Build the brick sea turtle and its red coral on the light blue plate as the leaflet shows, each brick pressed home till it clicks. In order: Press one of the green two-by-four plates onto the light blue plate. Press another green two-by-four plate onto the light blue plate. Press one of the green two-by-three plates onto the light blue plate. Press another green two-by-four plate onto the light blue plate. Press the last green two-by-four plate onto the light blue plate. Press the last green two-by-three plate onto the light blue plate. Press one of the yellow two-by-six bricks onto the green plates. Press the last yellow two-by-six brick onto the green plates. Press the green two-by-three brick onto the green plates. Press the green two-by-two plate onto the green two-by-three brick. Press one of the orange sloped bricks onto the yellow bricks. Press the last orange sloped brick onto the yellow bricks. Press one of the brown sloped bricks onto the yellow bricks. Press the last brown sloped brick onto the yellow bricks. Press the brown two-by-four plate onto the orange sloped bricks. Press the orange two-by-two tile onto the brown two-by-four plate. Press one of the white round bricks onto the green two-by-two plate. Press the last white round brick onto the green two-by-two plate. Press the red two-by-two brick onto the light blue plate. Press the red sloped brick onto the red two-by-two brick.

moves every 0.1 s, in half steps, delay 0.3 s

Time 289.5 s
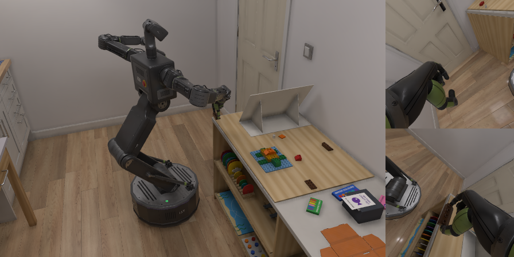C532 R526747689500600500474500597040t515509624i515582625m506545562r490542556l478541551e503676602 L432721843501600501401501485018t517476606i517430608m507456574r490460566l479461559e342660803

B479444538
B478439541
B477436543
B476435543
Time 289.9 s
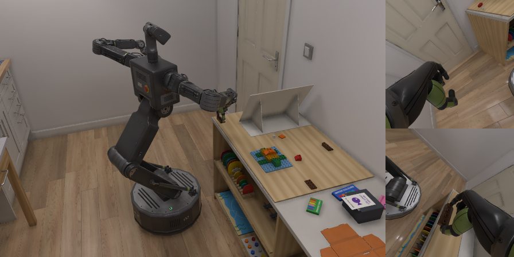C532 R533747676500600500466500594040t515509624i515582625m506545562r490542556l478541551e519676588 L425721821501600501403501476018t517476606i517430608m507456574r490460566l479461559e338660772

B475433544
B475433544
B476435544
B477437543
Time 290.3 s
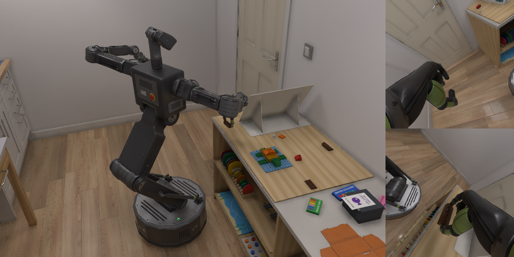C532 R544748661500600500454500589040t515509624i515582625m506545562r490542556l478541551e542676572 L418721791501600501407501464018t517476606i517430608m507456574r490460566l479461559e339661730

B478440540
B479445536
B481451533
B483457530
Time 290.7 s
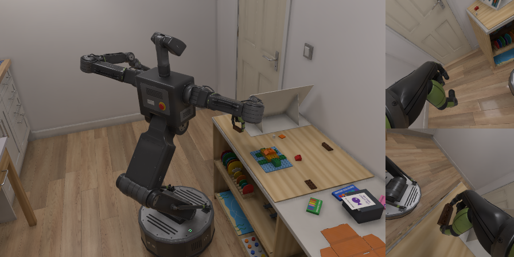C532 R557748648500600500443500582040t515509624i515582625m506545562r490542556l478541551e566676559 L415721759500600502412501452018t517476606i517430608m507456574r490460566l479461559e344661691

B486463525
B489470520
B491478515
B494487509
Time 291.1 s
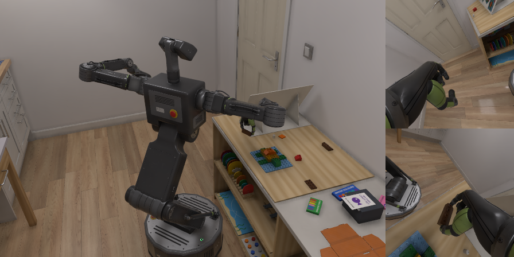C532 R568748638500600500435500576040t515509624i515582625m506545562r490542556l478541551e584676552 L416720736500600502417501444018t517476606i517430608m507456574r490460566l479461559e351661663

hold
hold
hold
hold
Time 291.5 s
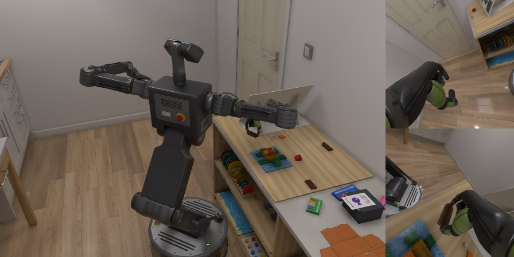C532 R573748635500600500432500574040t515509624i515582625m506545562r490542556l478541551e590676550 L417720727500600502420501441018t517476606i517430608m507456574r490460566l479461559e354661653

hold
hold
hold
hold
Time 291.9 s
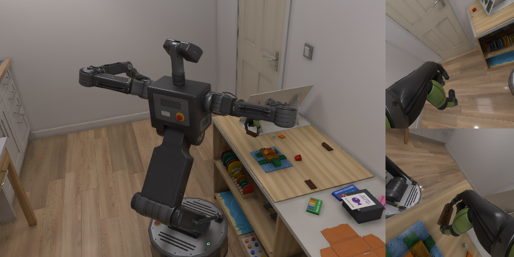C532 R572747636500600500432500574040t515509624i515582625m506545562r490542556l478541551e590676550 L416721728500600501419501441018t517476606i517430608m507456574r490460566l479461559e354661654

hold
R514492490500484500500
R529486478500466500500
R540488469500450500500
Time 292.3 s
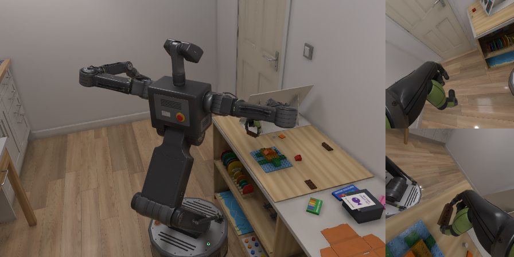C532 R572748636500600500432500574040t515509624i515582625m506545562r490542556l478541551e590676550 L417721727500600502419501441018t517476606i517430608m507456574r490460566l479461559e354661654

R541496466500438500500
R541500468500432500500
R540504469498430499500
R538510469498432499500
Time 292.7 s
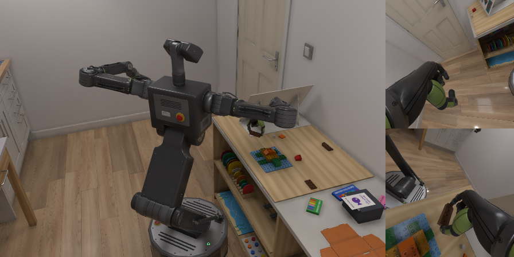C532 R578745630500600501415500552040t515509624i515582625m506545562r490542556l478541551e591677551 L417721727500600502419501441018t517476606i517430608m507456574r490460566l479461559e354661654

R536518470499432497500
R529530476501438498500
R520538484500450500500
R512536489498470499500
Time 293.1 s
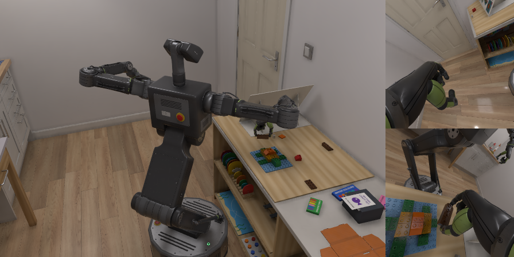C532 R586747623500600501400500504040t515509624i515582625m506545562r490542556l478541551e595681558 L417721728500600501419501441018t517476606i517430608m507456574r490460566l479461559e354661654

R506530496498486499500
R503518499
hold
hold
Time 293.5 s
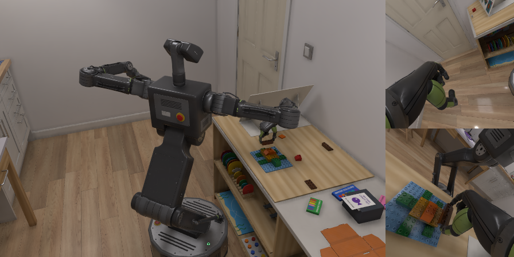C532 R590754620500600502404500473040t515509624i515582625m506545562r490542556l478541551e597684562 L417721728500600501419501441018t517476606i517430608m507456574r490460566l479461559e354661654

hold
hold
hold
hold
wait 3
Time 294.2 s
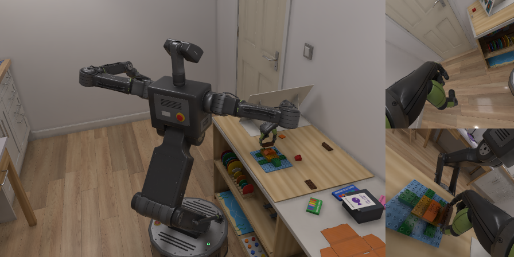C532 R590756620500600501404500473040t515509624i515582625m506545562r490542556l478541551e598685562 L417721728500600501419501441018t517476606i517430608m507456574r490460566l479461559e354661654

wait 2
R499512496498498499500
R497526490496494501500
R499526491496496501500
R499518496
R501510498
R501508498
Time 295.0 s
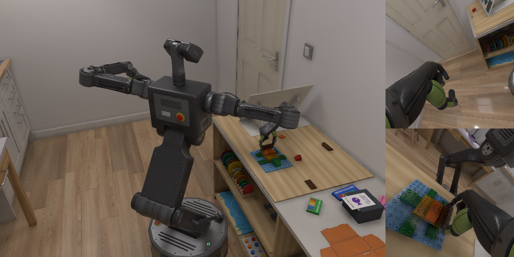C532 R590760618499600499404499471040t515509624i515582625m506545562r490542556l478541551e598686563 L417721728500600501419501441018t517476606i517430608m507456574r490460566l479461559e354661654

hold
hold
hold
hold
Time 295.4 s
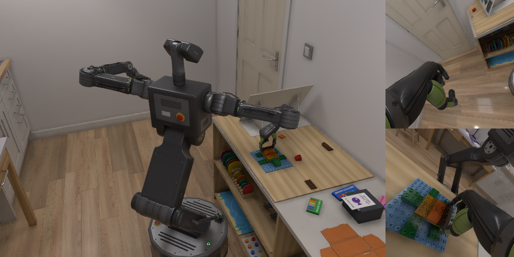C532 R590762618500600499404499471040t515509624i515582625m506545562r490542556l478541551e598686564 L417721728500600501419501441018t517476606i517430608m507456574r490460566l479461559e354661654

hold
R502502501t501531494i503471494m500500501
R502508501t502541490i505462490
R500514500i505461489r500501500
R500518500t503542489i505459488
R500522500m500500499
R500524500
R500522500
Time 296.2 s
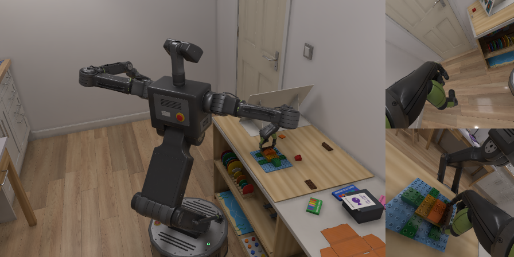C532 R590762618500600499404500471039t515510624i515582625m506545563r490543556l478541551e598686564 L416721728500600501419501441018t517476606i517430608m507456574r490460566l479461559e354660654

R500524500
R502526501
R502526501
hold
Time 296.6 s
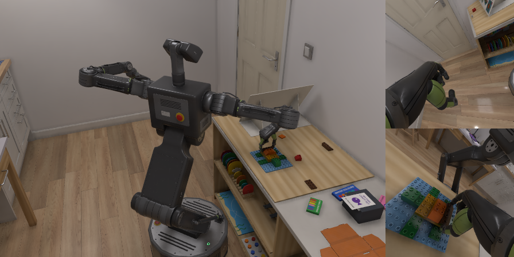C532 R590763618500600499404500471039t515510624i515581625m506545562r490543556l478541551e598686564 L416721728500600502419501441018t517476606i517430608m507456574r490460566l479461559e354660654

hold
R502508501t501522497i502479497
R502494501t500499500i500499500
R502492501t500498500i500502500
R500488500t500496500i500503500
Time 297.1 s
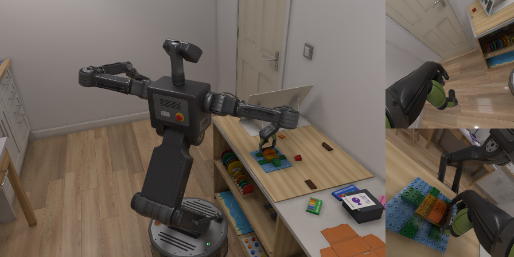C532 R590763618500600499404500471039t515510624i515581625m506545562r490543556l478541551e598687564 L416721728500600501419501441018t517476606i517430608m507456574r490460566l479461559e354661654

R497462501t500491500i500510500m500499503r500499502l500499501
R499434502t500490500i500512500m500499506r500500504l501497503
R499428502t500494500i500507500r500499504l500498505
R499438502t500499500i500501500m500500506l500499503
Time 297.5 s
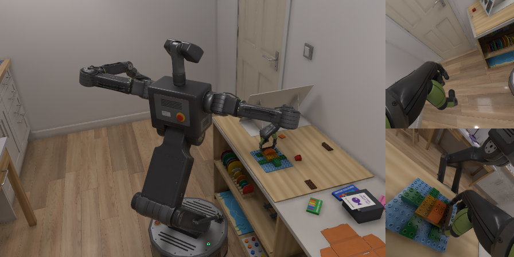C532 R590761618499600499404499471044t515506624i515585625m506545562r490543556l478541551e598685563 L417721728500600501419501441018t517476606i517430608m507456574r490460566l479461559e354661654

R502464501t500502500m500500506r500497504l500500502
R502488501t500502500m500499505r500498504l501500502
Rr500499504
Rr500500502
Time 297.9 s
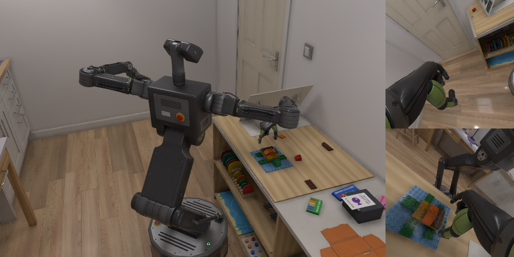C532 R590747618500600499404500471055t515499624i515593625m506544570r490542561l478539555e597682560 L417721728500600501419501441018t517476606i517430608m507456574r490460566l479461559e354661654

Rm500500501r500500502l500500502
R502500505501500498500
R511498512503502497500l500500502
R522498522506504494500
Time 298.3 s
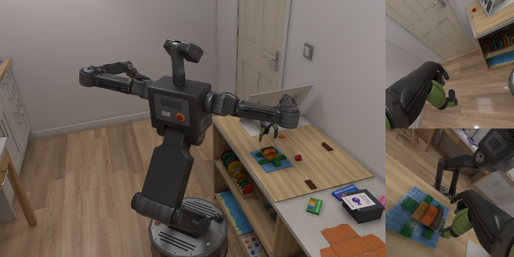C532 R590747618500600499404499471053t515500624i515593625m506543574r490540565l479539558e597683560 L417721728500600501419501441018t517476606i517430608m507456574r490460566l479461559e354661654

R534498535510508491500
R545496547513510486500
R555492555517512482500
R563488564519516481500
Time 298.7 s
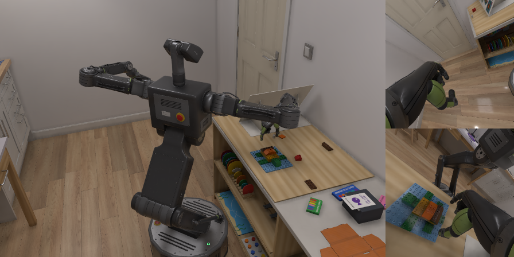C532 R595747622504600503404505474053t515500624i515593625m506543574r490540566l479539559e597683562 L417721728500600502419501441018t517476606i517430608m507456574r490460566l479461559e354661654

R571484569524520481500e509522524 Le500500500
R580480574527522482500e508528526
R585478572527526482500t500501500e506530525
R592474572529530483500e505530527
